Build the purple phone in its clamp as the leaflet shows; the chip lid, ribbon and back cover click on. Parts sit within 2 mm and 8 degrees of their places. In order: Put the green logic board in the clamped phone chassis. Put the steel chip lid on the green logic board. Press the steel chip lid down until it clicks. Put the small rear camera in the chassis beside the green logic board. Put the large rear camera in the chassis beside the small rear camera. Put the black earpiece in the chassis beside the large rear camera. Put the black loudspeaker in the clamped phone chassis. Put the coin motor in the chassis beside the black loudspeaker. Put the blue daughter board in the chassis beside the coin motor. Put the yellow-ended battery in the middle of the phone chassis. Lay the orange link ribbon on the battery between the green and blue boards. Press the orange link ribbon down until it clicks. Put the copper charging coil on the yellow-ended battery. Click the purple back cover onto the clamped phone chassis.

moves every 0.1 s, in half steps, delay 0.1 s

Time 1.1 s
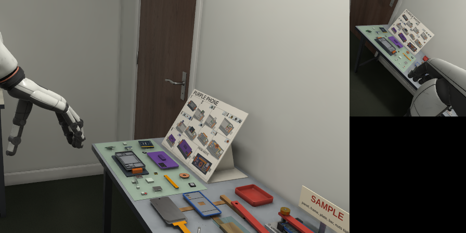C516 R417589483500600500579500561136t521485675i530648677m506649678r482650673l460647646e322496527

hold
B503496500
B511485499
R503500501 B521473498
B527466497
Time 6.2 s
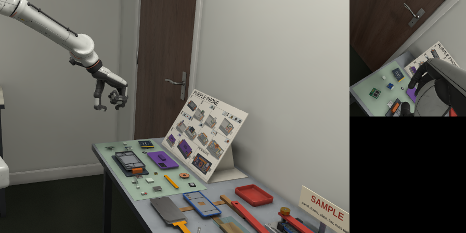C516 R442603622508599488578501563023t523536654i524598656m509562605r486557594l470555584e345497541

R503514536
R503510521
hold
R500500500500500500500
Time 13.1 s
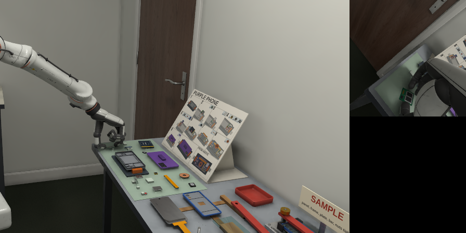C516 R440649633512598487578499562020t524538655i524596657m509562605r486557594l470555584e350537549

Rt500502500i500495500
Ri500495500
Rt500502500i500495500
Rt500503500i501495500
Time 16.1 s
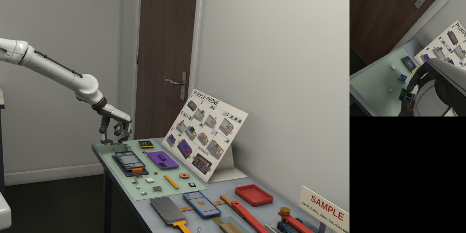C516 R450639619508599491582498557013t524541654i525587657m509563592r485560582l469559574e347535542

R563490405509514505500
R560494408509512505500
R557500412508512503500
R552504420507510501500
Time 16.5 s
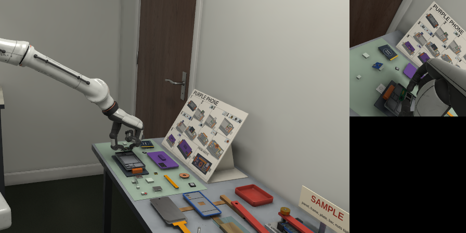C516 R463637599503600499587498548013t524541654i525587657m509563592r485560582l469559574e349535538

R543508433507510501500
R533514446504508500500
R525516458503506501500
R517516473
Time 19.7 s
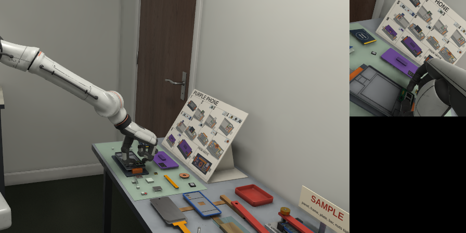C516 R476643581501600502590499543013t524541654i525587657m509563592r485560582l469559574e357537537

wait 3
Rt500502499i500498499
Rt501500500i500499500
Rt500499500i500501500
Rt500498500i500502500
Rt500497500i500503500
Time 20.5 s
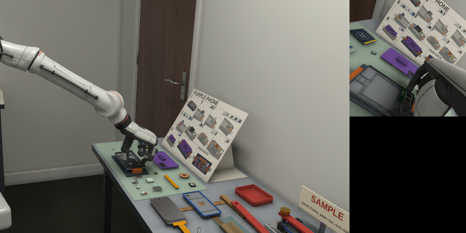C516 R476643581500600502591499543014t525541654i525588657m509563592r485560582l469559574e357537537

Rt500497500i500504500
Rt500499500
hold
Rt500501500i499502500m500499503r500499502l500499502
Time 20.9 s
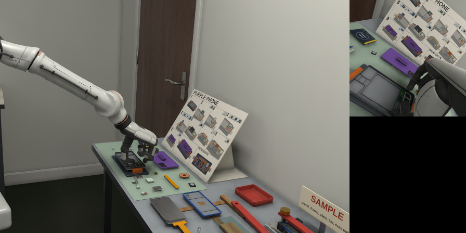C516 R476643581500600502591499543018t524538654i525592657m509563592r485560582l469559574e357537537

Rm500499507r500499503l500500504
R497496499m500500508r501496505l500500505
R497492499t500501500m500500508r501497505l500500504
R500488496m500499506r500498505l502497505
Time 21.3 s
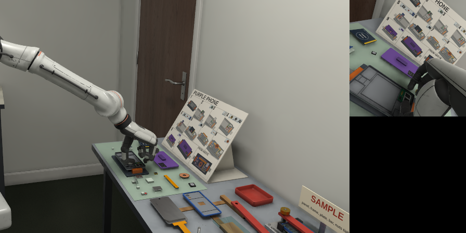C516 R476642581500600502591499543018t525539654i524593657m509562598r486557585l469558578e357537537

R505484487l501497505
R508484479m500500502r500500503
R511488475r500501502l500500502
R509492481r500501502
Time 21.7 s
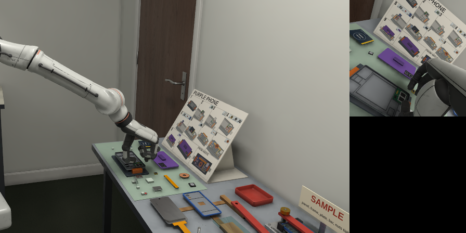C516 R477640578501600502591499542017t525539654i524594657m509562605r486555591l469555584e356537536

hold
R498498496r500501502
hold
hold
hold
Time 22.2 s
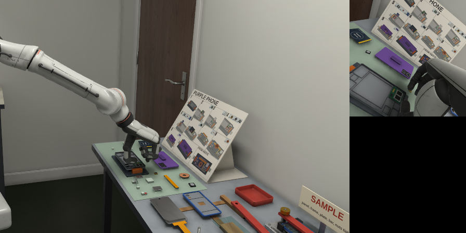C516 R478639576500600502591499542017t525539654i524594657m509562605r486557594l469556584e357537536

R498484501
R498470501
R499476498
R499490498
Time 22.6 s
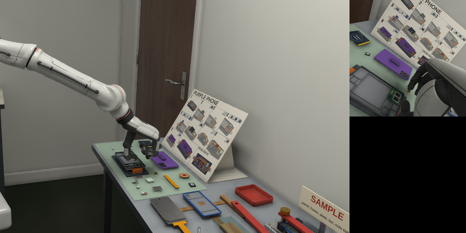C516 R478635576501600502591499543017t525539654i524594657m509562605r486557594l469556584e356536536

hold
hold
Rt499498500i499503500
Rt499492501i499508500
Rt494488511i497513511
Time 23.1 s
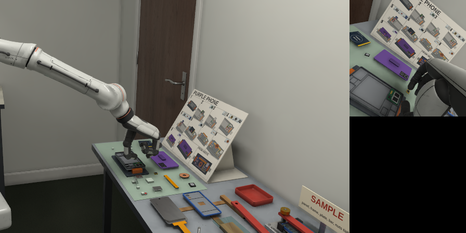C516 R478635576500600502591499542019t524538654i524596657m509562605r486557594l469556584e355536536

Rt496487518i497515521
Rt499486518i499511517
Rt502484510i500514508
Rt502484504i501517502
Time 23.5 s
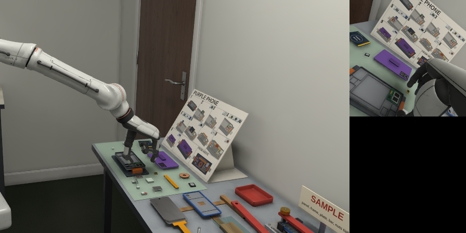C516 R478635576500600502591499542044t520522672i521613676m509562605r486557594l469556584e355536536

Rt502482501i500519500
Rt500481500i500517499
R500498500t499482499i500515499
R508492509499500498500t499485498i501513498
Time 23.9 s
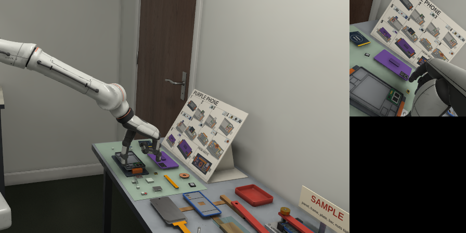C516 R478635576500600502591499542083t522496677i521638678m509562605r486557594l469556584e355536536

R523486523
R538488538500500496500i500503499
R548494544499500494500
R546502545
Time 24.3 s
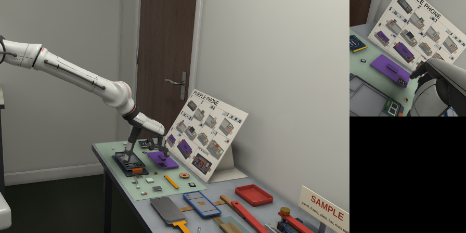C516 R484633582502600502591497542099t522485675i522649676m509562605r486557594l469556584e359537537

R539508540502500495500
R526512526
R515514513
R507512506
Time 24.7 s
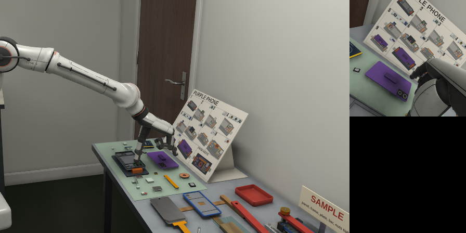C516 R493635589504600502590495543100t522484675i521649676m509562605r486557594l469556584e367541541

R501510502501500497500
R497506499
R497504499
R499500498
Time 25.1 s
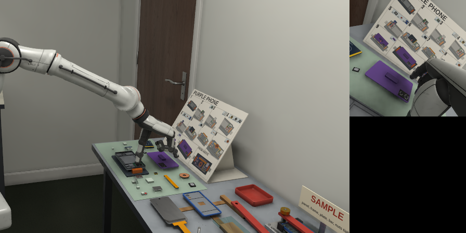C516 R493637589505600502590494543099t522485675i521649676m509562605r486557594l469556584e369541542

R500500496
R499500494
R499500494t499500500
R502500495
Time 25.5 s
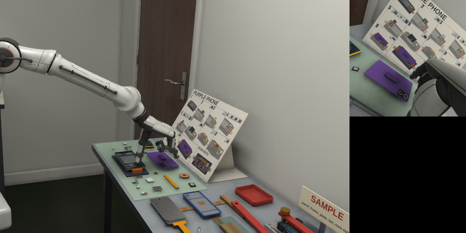C516 R493638589505600502590495543100t522484675i521649676m509562605r486557594l469556584e369541541

R502498495
R500500496
R498498496t499501500
R497492499
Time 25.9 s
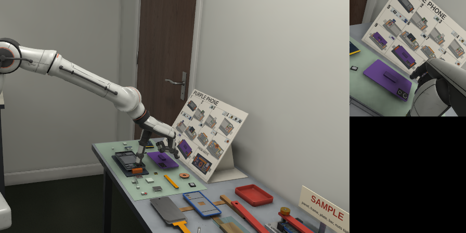C516 R494638588505600502590494542100t522484675i521649676m509562605r486557594l469556584e369542541

R497484499
R486478493
R469476485
R461478480t500499500
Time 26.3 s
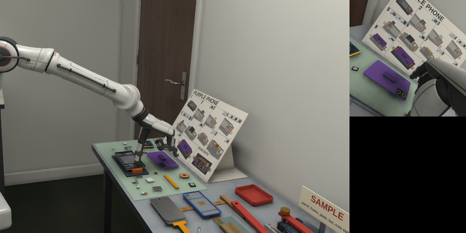C516 R492635587505600502590494543099t521485675i521649676m509562605r486557594l469556584e367541541

R460484478
R472492486
hold
hold
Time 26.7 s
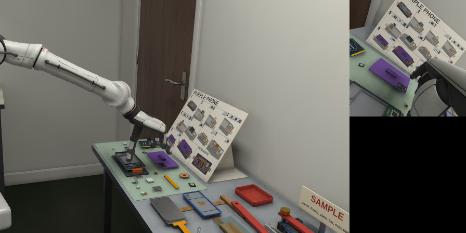C516 R485632584506600502590493542100t521484675i521649676m509562605r486557594l469556584e359538538

hold
hold
hold
R499496494t500512502i500488502
R501494488500502500500t500517502i500482502
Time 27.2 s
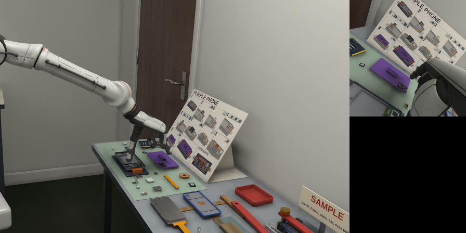C516 R485632584505600502590494543100t521484675i521649676m509562605r486557594l469556584e360538538

R502494486t500516501i500485501
R502494484t500511500i500488500
R502494479501502502500t500511500i500488500
R503496477t500513500i500488500
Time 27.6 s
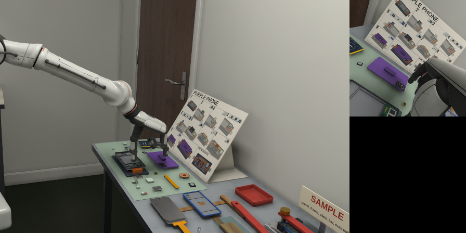C516 R486632581505600502591494542071t521503677i521628678m509562605r486557594l469556584e359537537

R505498476501502502500t500512500i500488498
R506498473t500509499i500488490
R507498471500504500500t500508495i501488483
R506500469501504502500t500509488i502489482
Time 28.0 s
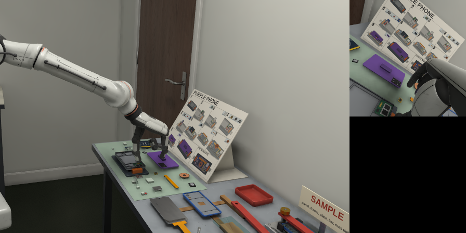C516 R487631576504600503591495540047t521518677i522610674m509562605r486557594l469556584e360538536

R505502467501504502500t501509483i502490489
R508502464t500503491i501492496
R507502462501502502500t501505490i500497499
R508502459501504502500t502510494i501498500
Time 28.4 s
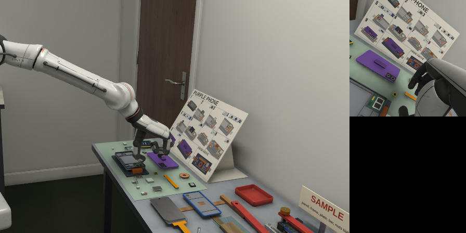C516 R489632569503600503592496538029t522529661i524596657m509562605r486557594l469556584e361538535

R508504459501504502500t500503500i500497499r500500499
R507504462501504502500t500510500i502488496m500500497r500501497l501500498
R508504464501504502500t500500498i499500500m499500501r499500500l501500500
R508504464501504502500i499503502r500500501
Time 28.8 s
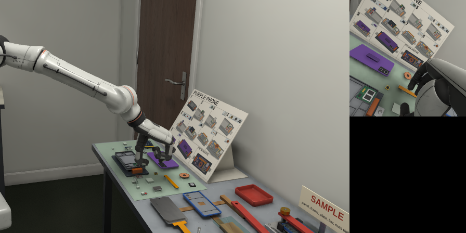C516 R491633560502600504593497535019t523536658i525590655m509562604r486557593l470556584e363538533

R506506464t501499498i499506502m500500502
R505506467500504500500t501502499
R506504469500504500500t501503500
R504504470501502502500
